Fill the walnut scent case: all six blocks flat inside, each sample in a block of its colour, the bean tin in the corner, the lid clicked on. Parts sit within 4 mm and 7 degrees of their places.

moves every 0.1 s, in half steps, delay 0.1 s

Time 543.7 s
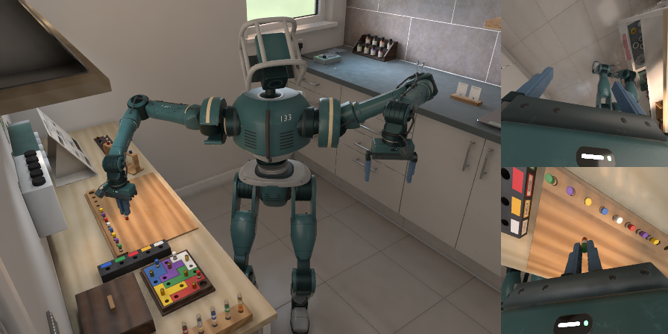C531 R373727554499600500405500531011e382649626 L595666504499600499401499514110e636618567

R596500417
R596500417
R598500418
R598500418
R596502417e505522388
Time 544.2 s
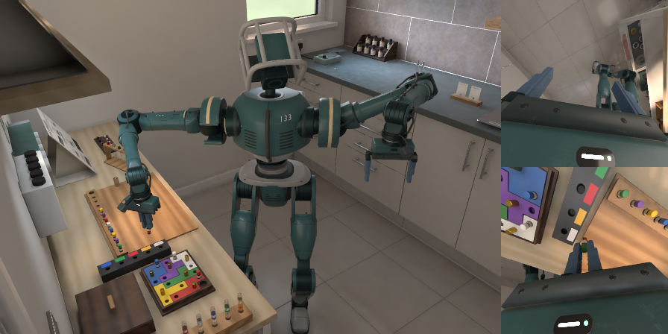C531 R399727532500600500405500531011e377656602 L595666504499600499401499514110e636618567

R596500417e517514380
R595498415e527514380
R594502420e536520388
R592508421
R588516426
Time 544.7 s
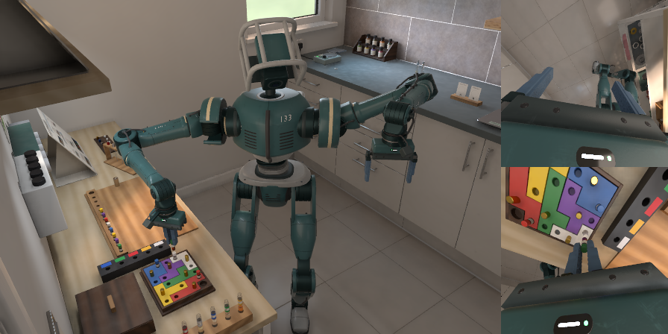C531 R426727509500600500405500531011e383661571 L595666504499600499401499514110e636618567

R570532441
R547542461
R523538480
R507524492
R500512500
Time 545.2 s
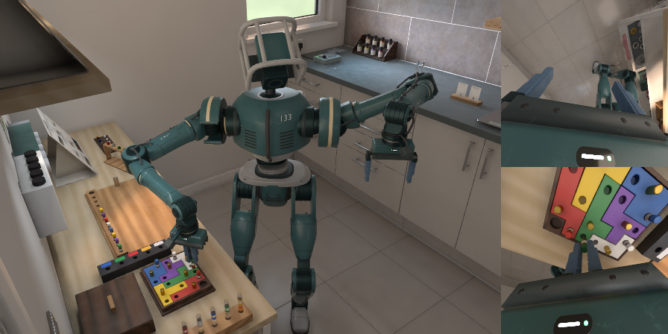C531 R442735496500600500405500532011e394667553 L595666504499600499401499514110e636618567

hold
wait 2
R500500500
R501502498
R501506498
R502508501
